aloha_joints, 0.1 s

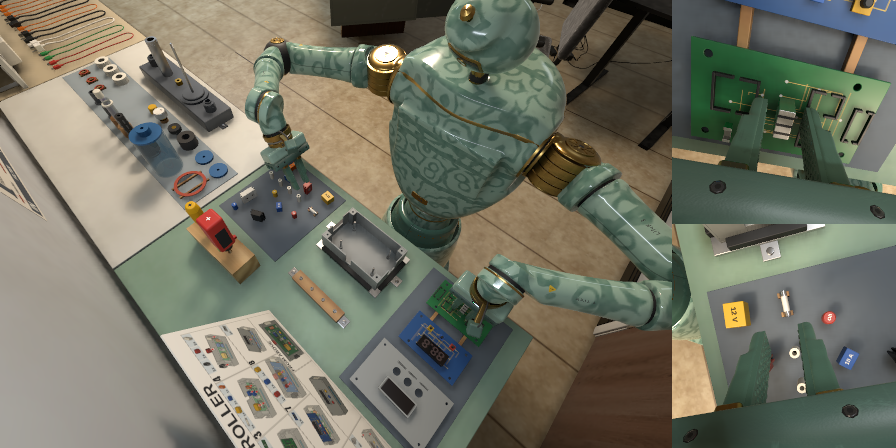R joints 91 68 -70 119 -102 96 -68, 439 -228 972, 0 44 -90, 100 0 0, 24. L joints 116 68 -112 132 118 -96 92, 389 284 891, 0 0 -100, 0 -100 0, 28. Torso joints 246. Base. Camera 739 198 1616, -36 -35 -86, -70 72 0
[2.028, 1.194, -1.946, 2.301, 2.055, -1.684, 1.603, 0.26, 1.585, 1.182, -1.223, 2.078, -1.778, 1.678, -1.189, 0.22, 0.246, 0.000, 0.000, 0.000]

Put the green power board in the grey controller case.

[2.029, 1.190, -1.948, 2.302, 2.052, -1.688, 1.610, 0.00, 1.585, 1.182, -1.223, 2.079, -1.778, 1.678, -1.188, 0.22, 0.246, 0.000, 0.000, 0.000]
